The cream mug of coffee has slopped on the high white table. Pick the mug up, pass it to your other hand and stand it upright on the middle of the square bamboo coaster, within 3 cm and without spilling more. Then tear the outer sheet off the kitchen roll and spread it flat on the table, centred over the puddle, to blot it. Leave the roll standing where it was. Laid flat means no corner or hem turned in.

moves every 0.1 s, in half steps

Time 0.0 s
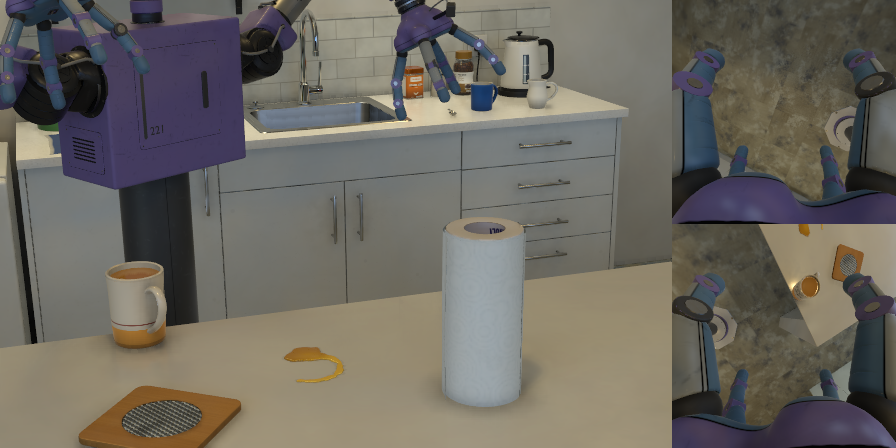C517 R400564654531590470419509442195t500390679i609500679m500609679r391500679 L557595784540590482479490403195t500610679i610500679m500390679r390500679

hold
Ri503500499r497500499
Ri513500494r487500494
Ri523500489r477500489
Ri526500486r474500486
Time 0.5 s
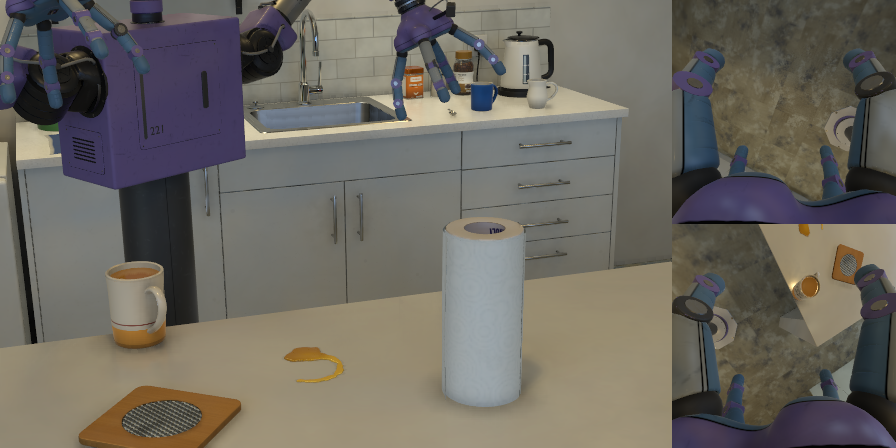C517 R400564654531590470419508442195t500390679i626500672m500609679r374500672 L557595784540590482479490403195t500610679i610500679m500390679r390500679

Ri522500486r478500486
Ri515500488r485500488
Ri509500492r491500492
hold
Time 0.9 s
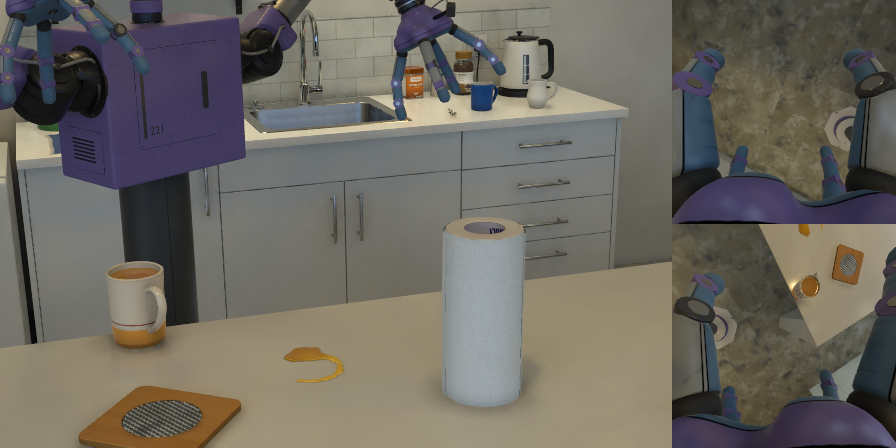C517 R400564654531590470419508442195t500390679i644500658m500609679r356500658 L557595784540590482479490403195t500610679i610500679m500390679r390500679

Rt500501500m500499500 Lt500499500i499500500m500501500r501500500
R509500494502500498500t500512500m500488500 L500502498498498502500t500488500i488500500m500512500r512500500
R524502488505502491500 L501504492495496507500i488500500m500512500r512500500
R547502476511506484500t500511500m500489500 L504506485490494514500t500490500i489500500m500511500r511500500
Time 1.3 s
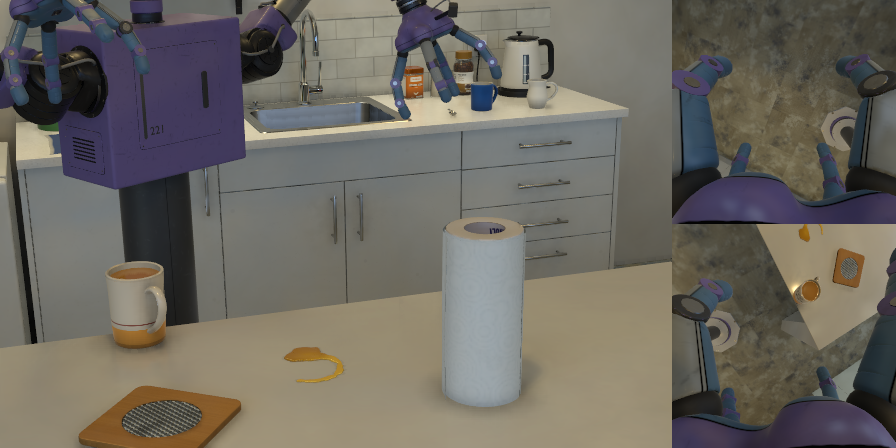C517 R404564652535589472419514443177t500402679i645500657m500598679r354500657 L557596783537591481481487403178t500599679i599500679m500401679r401500679

R571502462516508475500t500506499m500490499 L505508479485490521500t500494500i489500500m500511500r511500500
R586502457519510468500t500505500m500489500 L504510475480488526500t500495500i489500500m500511500r511500500
R592504454521510466500t500505500m500489500 L504512473478488528500t500495500i489500500m500511500r511500500
R590502454519510466500t500507500m500488500 L503512471480488528500t500494500i489500500m500511500r511500500
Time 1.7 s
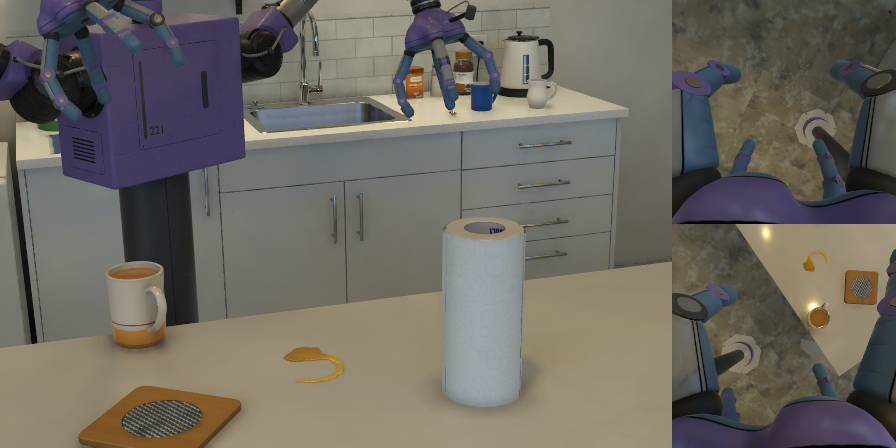C517 R422565643551584482420538453158t500408679i646500657m500586679r354500657 L558598777521593471494471404159t500592679i586500679m500414679r414500679

R588502457517510467500t500508500m500489500 L505512471480486528500t500492500i489500500m500511500r511500500
R584504457516512465500t500508500m500489500 L503510471480486528500t500492500i489500500m500511500r511500500
R584506459516512465500t500508500m500488500 L503510471480488526500t500491500i489500500m500511500r511500500
R584506459516512465500t500508500m500488500 L506510473480488526500t500491500i495500500m500505500r505500500
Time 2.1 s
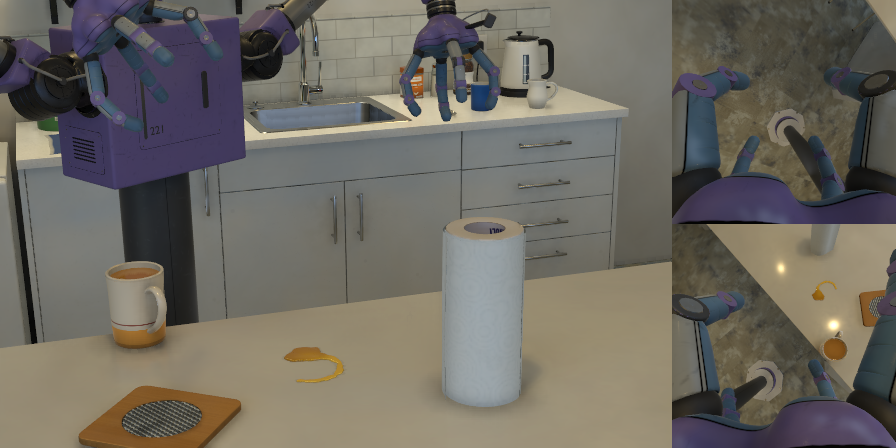C517 R441566635568573487428561466134t500419679i646500657m500572679r354500657 L558600770507591459511459410135t500582679i573500679m500427679r427500679

R580508460514514465500t500508500m500488500 L503512471480488528500t500491500i495500500m500505500r505500500
R575510463514516465500t500508500m500495500 L505512471480488528500t500491500
R568510472516514465500t500508500m500495500 L505512471480486528500t500500499i495500500m500505500r505500500
R560510474514516465500t500511500m500496500 L505510471478486528500t500489499i479500497m500521497r521500497
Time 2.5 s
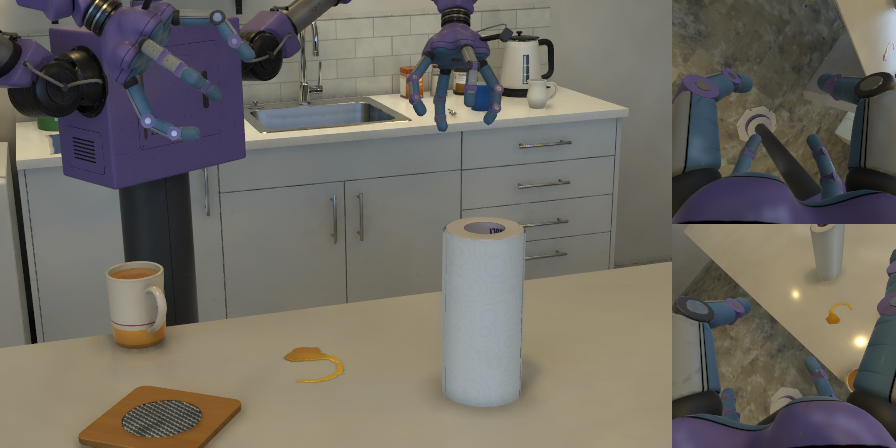C517 R457567628582556487442580482115t500429679i646500657m500564679r354500657 L558603764493584447529451418123t500574679i569500679m500431679r431500679

R552512471511518468500t500512500 L503512471478486528500t500496499i494500499m500506499r506500499
R541516469505520471500t500504500i499500501m500493499r501500501 L504512473480488528500t500484498i484500497m500515497r516500497
R529520467499520472500t500512497i496500503m500479495r504500503 L504512473482488525500t500502500i512500501m500488501r488500501
R517522467499522470500t500504499i500500501m500495499r500500501 L504512473482486525500
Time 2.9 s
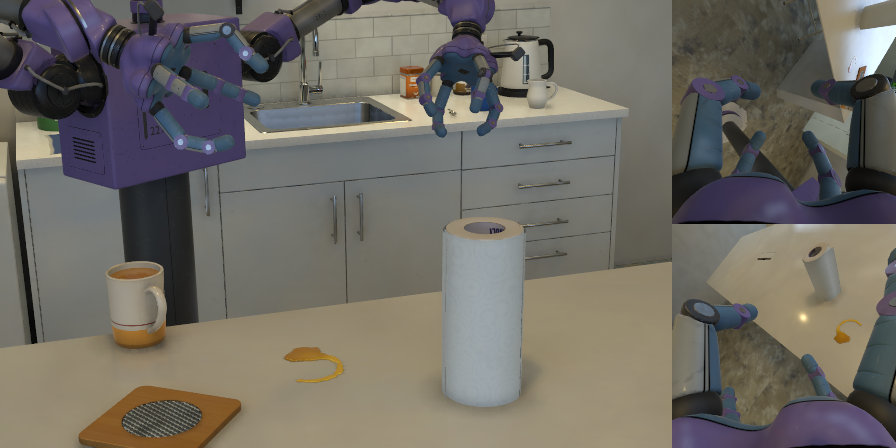C517 R465571620589539476458591492089t500441678i644500659m500550677r356500659 L559605757482573434547447429106t500565678i560500678m500439678r439500678

R510522476507520468500t500501500i501500499m500506501r499500499 L504510475480486528500
R506518477513518467500 L504512475480486528500
R497518470515520469500i501500499r499500499 L499514472480486528500
R491514471515520471500 L498514474480486526500
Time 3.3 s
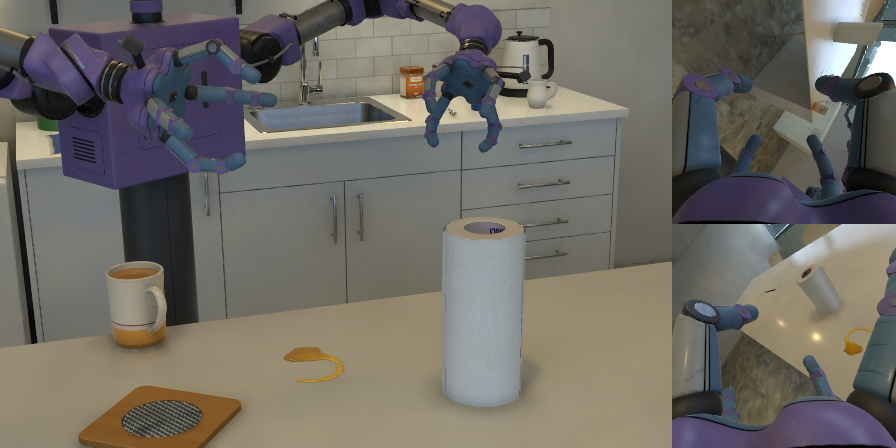C517 R465574614592521466480598506101t500439678i646500657m500560679r354500657 L559607751476558422565450443120t500570678i570500679m500430679r430500679

R488508476516522475500 L500512476480488526500
R484506478519522479500 L500512478482488525500
R480510479521524482500 L502512477482486525500
R477510482522526484500 L503510479480484526500
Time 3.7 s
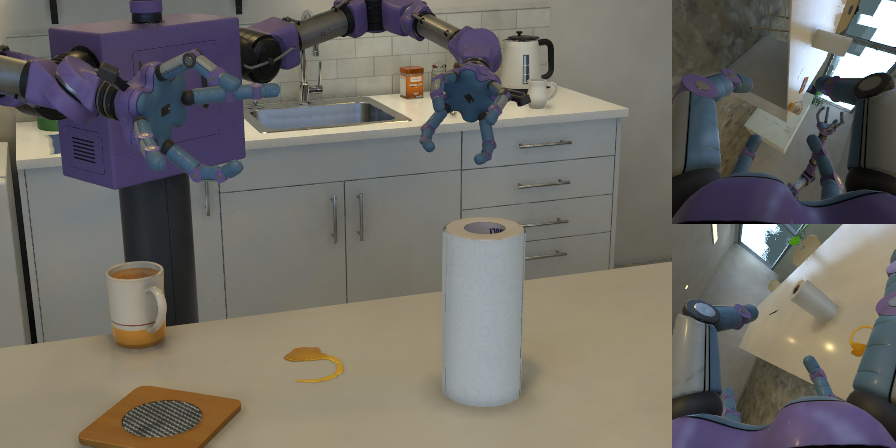C517 R461575609587513453498597523101t500439678i646500657m500560679r354500657 L559609746475542413579457456120t500570678i570500679m500430679r430500679

R473508486524526486500 L505512481480484526500
R471510485522524484500 L503512481482484525500
R471512485519524483500 L499512482482484525500
R475514486519524479500 L499512484482484527500
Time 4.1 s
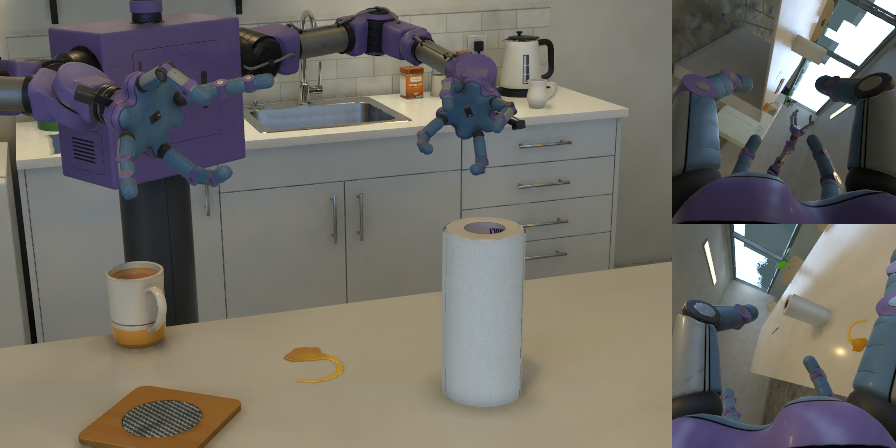C517 R455578605579511440515592537102t500439678i646500657m500561679r354500657 L559611742479524405591468472120t500570678i570500679m500430679r430500679

R480514489520522476500 L497512484482484527500
R478516488520522476500 L495510483482484525500
R478514490518522477500 L495510485482484525500
R478512491517520479500 L496512488484482527500
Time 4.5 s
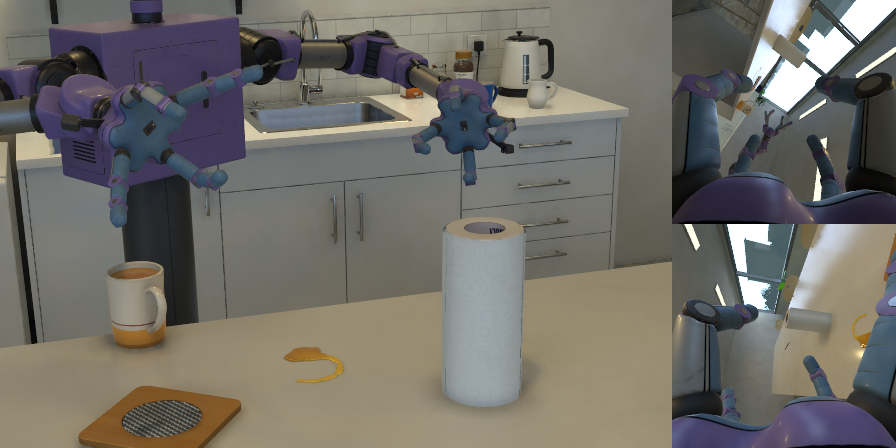C517 R451581602570508429537581546102t500439678i646500657m500561679r354500657 L559612739487508401598485486120t500570678i570500679m500430679r430500679

R480512491515518481500 L496510488486484527500
R483512495513516482500 L496506490488484524500
R483512497517516481500 L498500488488484526500
R483512495519516479500 L498494486491482528500
